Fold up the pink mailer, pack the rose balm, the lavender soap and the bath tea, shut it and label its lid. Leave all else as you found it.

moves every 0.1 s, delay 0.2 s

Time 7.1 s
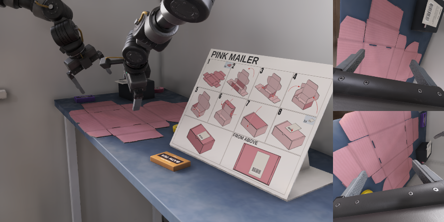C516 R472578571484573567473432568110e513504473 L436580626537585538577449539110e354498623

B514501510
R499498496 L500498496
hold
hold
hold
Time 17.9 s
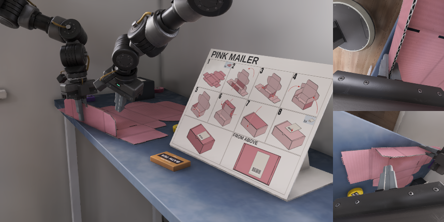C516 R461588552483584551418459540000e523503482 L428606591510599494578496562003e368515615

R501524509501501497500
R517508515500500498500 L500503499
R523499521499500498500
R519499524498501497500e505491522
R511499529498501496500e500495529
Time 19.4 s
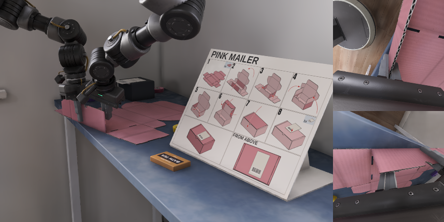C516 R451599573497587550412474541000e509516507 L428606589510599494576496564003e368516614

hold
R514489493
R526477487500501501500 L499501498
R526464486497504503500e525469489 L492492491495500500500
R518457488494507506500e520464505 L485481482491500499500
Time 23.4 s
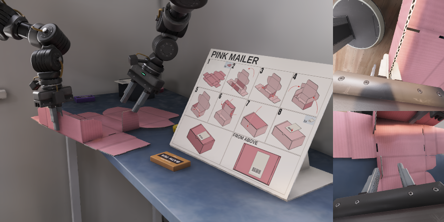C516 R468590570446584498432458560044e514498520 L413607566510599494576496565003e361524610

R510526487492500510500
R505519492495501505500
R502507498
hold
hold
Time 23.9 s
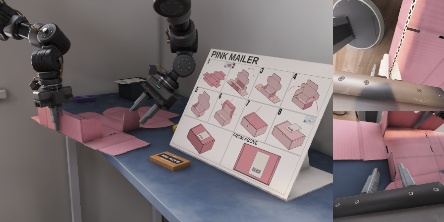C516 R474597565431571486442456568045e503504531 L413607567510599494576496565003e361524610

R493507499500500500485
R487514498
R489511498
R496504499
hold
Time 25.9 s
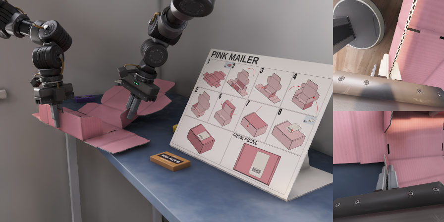C516 R468596562461592507428465560002e517502509 L414604567509599494576497565003e363522611

R514499539506499482500 L521499529500493499500
R515500541507499482500e485496531 L523499530500492499500
R516500543508499483500e483496531 L524499531500491499500
R516501542509499484500e483499526 L524499532500492499500
R517501542511499484500e484501521 L525499533500492499500
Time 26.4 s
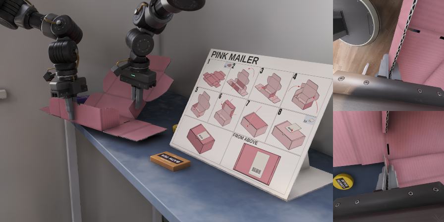C516 R475593581495598519418485556002e512499523 L424602581509599495567498574003e367515615

R515503540512499485500 L524501531500492499500
R514507538513498486500 L523504529501492499500
R512513533514498487500 L520508527501492499500
R510515526515497488500 L518510523501494499500
R508515521517497489500e491512501 L515510519501495499500
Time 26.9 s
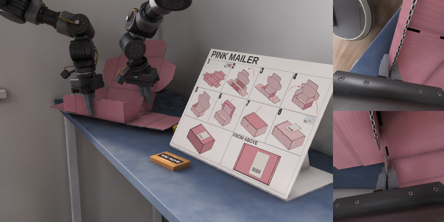C516 R484594603521590538415498553002e504501533 L436603598510599496556498582003e374511614

R503512510517497490500 L509506511501496500500
R499508500517498490500
R497508496513499492500
R497510496508499495500
R498509498503499498500
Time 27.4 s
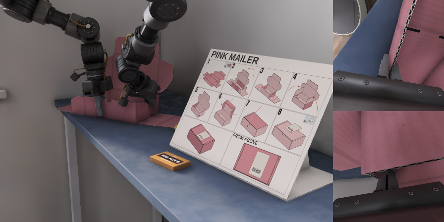C516 R487600612536570562414500551002e499507533 L442606606511599496551498586003e380510610

R498508498
hold
hold
L499501500500500500516
L499497500500500500528
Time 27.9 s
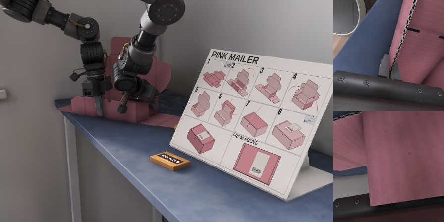C516 R487601611539563567414500551002e498509533 L442606606511599497550497586003e380510610

L499481499500498500500
L498463498499496499500
L494461496498491497500
L490468495496486496500
L485475494495483495500
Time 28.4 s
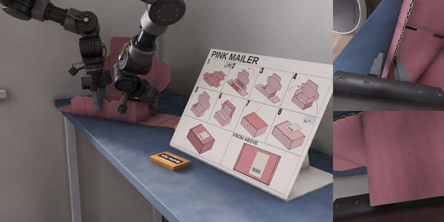C516 R487601611539563567414500551002e498509533 L442598605512599498548496588031e377508614

L482479494496482495500
L480484494496482495500e467504514
L481488495496482495497e469500513
L483494497495482495500e470503510
L486499499495483495500e471507505
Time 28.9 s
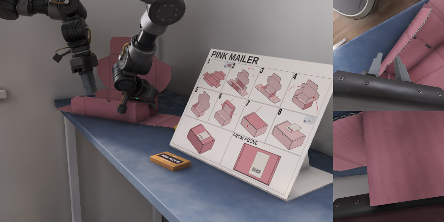C516 R487601611539563567414500551002e498509533 L434585602522597497520499598031e362509623

L488503501496483495494
L489503502496482494489
L488506502496482494500
L489507502496483495494
L489508503496483495500
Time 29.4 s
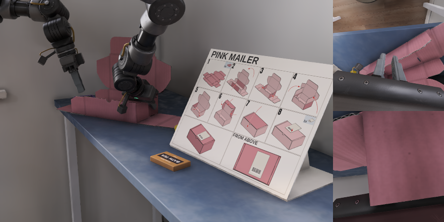C516 R487601611539563567414500550002e498509533 L427584601531595498491505599017e346512625

L490509503496483494497
L490510504496482494500
L490510504496482494495
L490510504496483495500
L491510506496482495500
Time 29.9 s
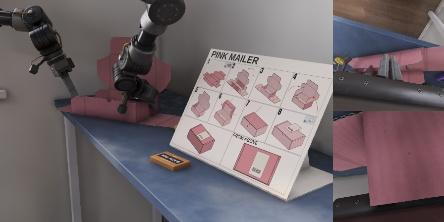C516 R487601611539563567414500550002e498509533 L420588603542591504458516589005e331520621

L493510508496482494500e477509491
L494511511496483494500
L496512515497483494500
L498514517497482494500
L499515520496482495500
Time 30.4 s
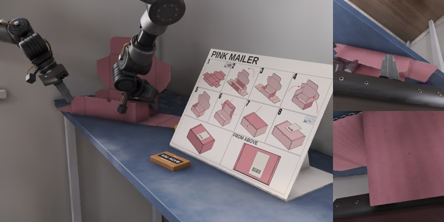C516 R487601611539563567414500550002e498509533 L415593606548587511434528570000e319525616

L501513522496484495500
L505508525498490497500
L509503527501496500500
L517499525502499502500e522495509
L523499520502500503500
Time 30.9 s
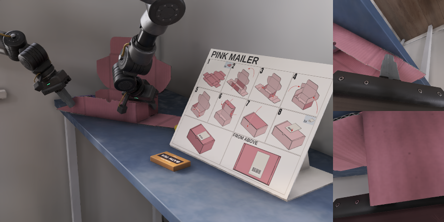C516 R487601611539563567414500550002e498509533 L415600617551584520420537547000e315529612

L527499512502500504500
L530499505502500504500
L530499498503500505500
L528499492503500505500
L524500484
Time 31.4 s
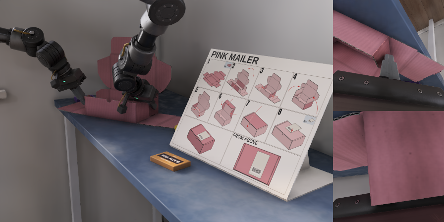C516 R487601611540563566414500551002e498509532 L425599625547585523418532547000e330528614

L519501479e519503493
L511501484
hold
hold
hold
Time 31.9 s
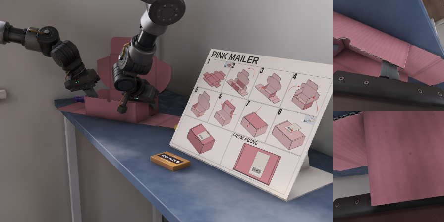C516 R487601611539563567414500550002e498509533 L437599618542587526417526548000e342529611

hold
hold
L501502500
hold
hold
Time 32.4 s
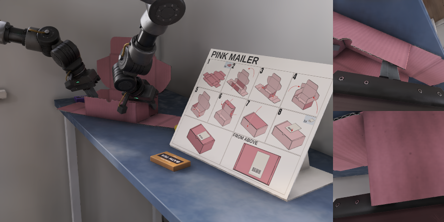C516 R487601611539563567414500550002e498509533 L437599618542587526417526548000e343529611

hold
L485501514499500499500
L471501528499500497500
L465500539498500495500
L469499544498499494500e465487515
L479501548499499494500
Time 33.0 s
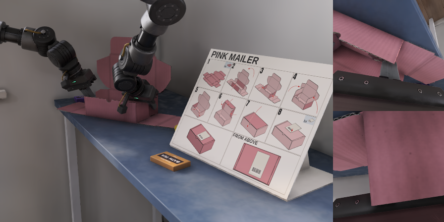C516 R487601611539563567414500550002e498509533 L432600623544586525417528548000e336529613

L491503550500499494500
L504504551500499494500
L514503549499499494500
L525499532497499493500
L530495513496500494500
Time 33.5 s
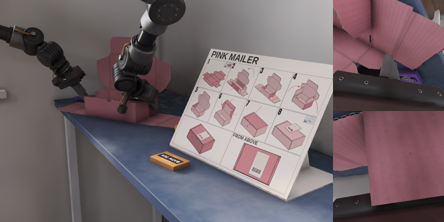C516 R487601611539563567414500550002e498509533 L423600648553581524420538546000e327523618

L519495491499500499500
L508497473502501504500e499502499
L505500461502502507500
L509501461501502507500
L511503466501501507500
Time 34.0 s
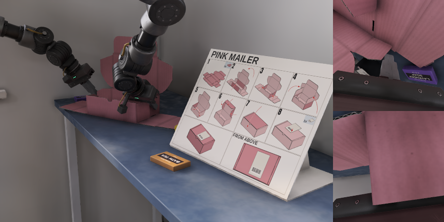C516 R488601610541564565415500553002e498509532 L430599653555580523421541545000e335523619

L515502471502501507500
L522501477503500507500
L528500484503500506500
L532501494503500503500e536496493
L531501502503500500500
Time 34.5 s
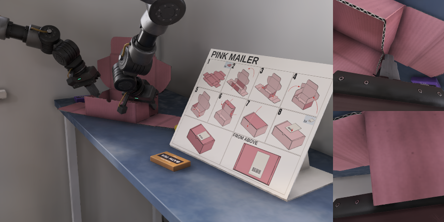C516 R487601611539563567414500550002e498509532 L437599637545585526417530548000e343525616

L520501505
hold
L501500501
L500500501
hold
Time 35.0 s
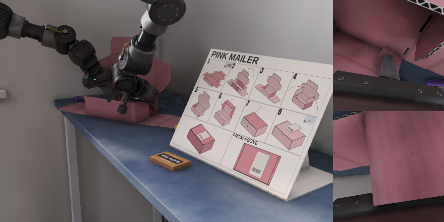C516 R487601611539563567414500550002e498509533 L449600636543585529417526549000e355524613

hold
L501501502
hold
hold
hold
L479499500499500500500
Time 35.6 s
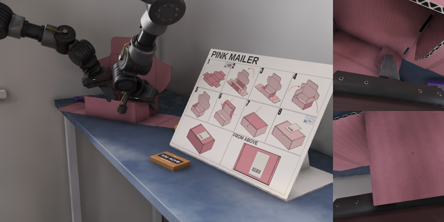C516 R487601611539563567414500550002e498509532 L449599636544585529417526549000e355524613

L457497499498500499500
L447491504498500498500e442500514
L450483511499500498500e446493515
L454479520501499499500e451487516
R498508500501499500500 L457480527503499501500
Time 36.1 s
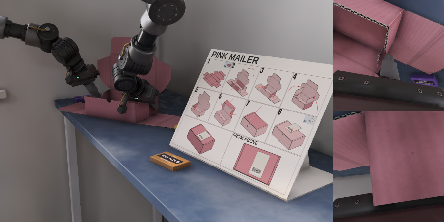C516 R487601611539563567414500550002e498509533 L435597636545585528417528548000e340525616

R499508499503499503500 L458481531503500502500
R500508499506499507500e502509488 L459486531503500502500
R501508498507499510500e505513481 L458498530503499502500
R501508498507500510500e504515480 L461510526502500502500
R501508498507500510500 L475511516
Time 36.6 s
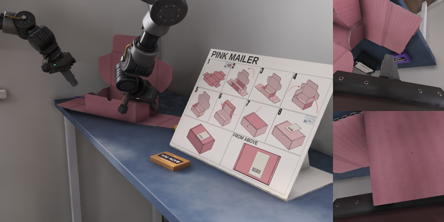C516 R487601610535563569414492550002e499509530 L409587650544584532416525549000e317517623

R501508498507500510500 L493505506500500500500
R501508499507500510500 L513503494497500496500
R500508499506501509500 L526504486494500492500
R500508499504501506500 L532503483495500492500
R499508500502501501500 L530501485498500496510e517508498
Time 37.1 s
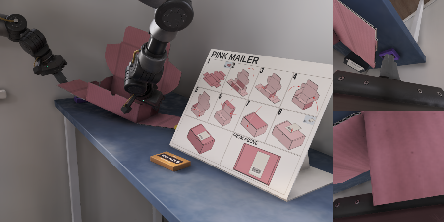C516 R489601610523561576417471548002e503512522 L404590653546583531417528549000e310515623

R497508501499500496500 L519500489500500500509e514503500
R494508502497500493500 L512500493501500501517
R494508503496501492500 L506500497502500503500
R495508502496501492500 L505500498502500503517
R495508502496501491500e487505512 L504499499502500503500
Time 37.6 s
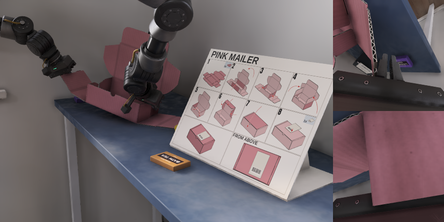C516 R488601610525561575416475548002e503512523 L413590648550582529418533547008e316519621

R495508502496500490500e487504513 L503498499502500504522
R496508501496500490500e487505512 L507495497503500506500
R497508501496500491500 L511492494504500507522
R498508500498500494500 L516490492505500508500
L518491491505500508517
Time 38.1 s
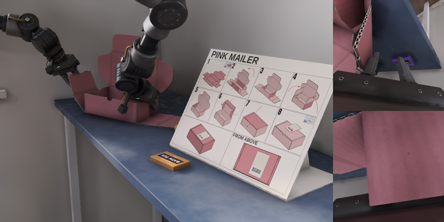C516 R487601611537563568414496550002e500512528 L416588646543584532416524549051e321519622

L520493490505500509500
L522495489505500509500
L523497488504500507500e539501494
L523500487503499505500e535501493
L523501487502500505500
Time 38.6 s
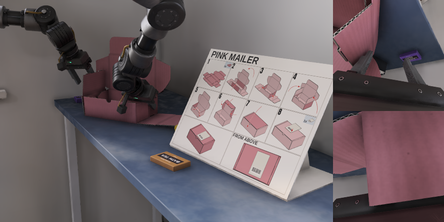C516 R487601611539563567414500550002e499512529 L426584641531586540414507551075e337519622

L524503486502500504500
L524508487
L521516489
R499508500501499499500 L516520492
L510521495499500500488
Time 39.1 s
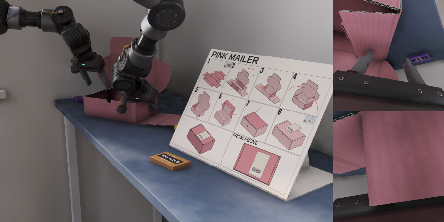C516 R487601611539563567414500551002e498512529 L437586635525586544413500550075e353520617

L506522498
L503523500500501500475
L499522502e502500499
R500508499 L494520504500500500483
L492515506
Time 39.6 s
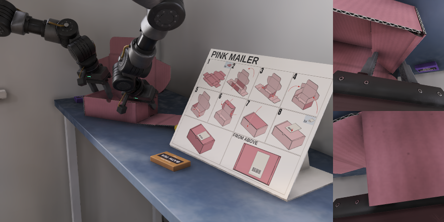C516 R487601611539563567414500551002e498512529 L441596632525587543414500550050e359521614

L493509505499500501490
L494503505500500501487
L495499505500500500482
L495499504
L498499502
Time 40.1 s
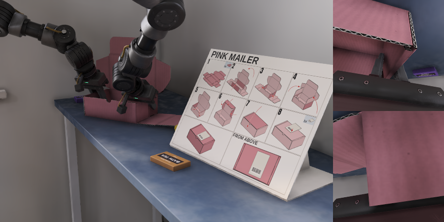C516 R487601611539563567414500550002e498512529 L438601634526587543414501550023e357522614

L500499501501500502497
hold
hold
hold
L501506501
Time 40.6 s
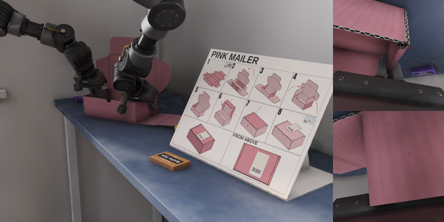C516 R487601611539563567413500550002e498512529 L437601634525587543413500550009e356522615

L501511502
L500515501
L500520501
L500522501
L500522501
L499521501
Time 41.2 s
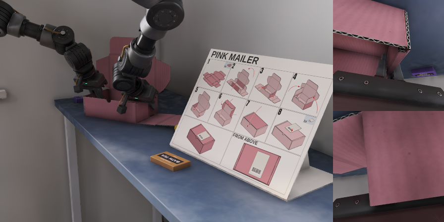C516 R487601611539563567414500550002e498512529 L437603635525586544413500550010e357522614

L499520500
hold
L499516500
hold
hold
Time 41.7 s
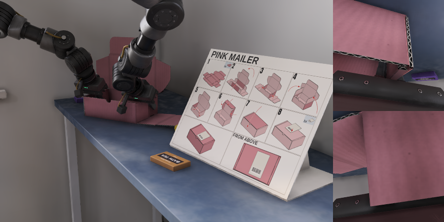C516 R487601611539563567414500550002e498512529 L437606635525587543413500550009e358523613

R500508500501500499518 L500512500
R499505499501500499527 L500508500500500500495
R496489494 L500506500e500499501
R493473488500499500510 L500504500
R496468488497500505500 L500502500
R498475489494500511494e523487479 L499500500
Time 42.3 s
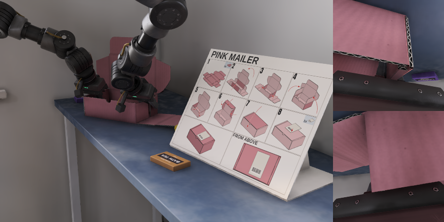C516 R485597609539564567414500550029e500511528 L437606635525587543414500550009e357523613

R502483490491499514500 L498499501
R505490490491499515494 L496499502500501500500
R513494488493500513500 L495500503
R520497485496500510495 L494500503500502500500
R529498481497500509500 L493500503
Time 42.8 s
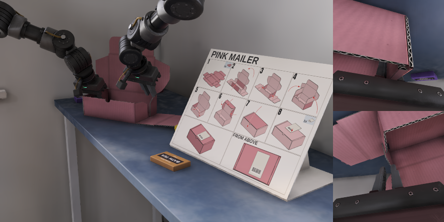C516 R486587603526576559414490550013e511505518 L436606635525587543414500550009e356522614

R535499477498500509493e519486472 L493500503500501499500
R538499476498500508500 L493500503498501496500
R537501475498500508500 L493501503495502492500
R533507476498501504500 L493501503494502490500
R529512477 L494500503494501490500
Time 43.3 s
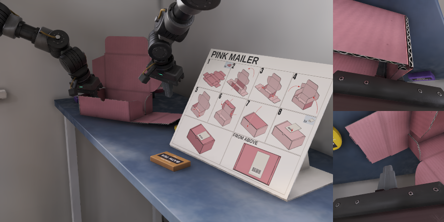C516 R501586593513583554417479551000e520499505 L433606637528587541415502552009e351522616

R517510486 L496500502494500490500
R505505495 L498501501494500490500
R488503507503500504500e498503504 L499501501494500490500
R475502516505500509500e495507507 L499501501494500491500
R470501520505500508500e493510511 L499501501497500494500
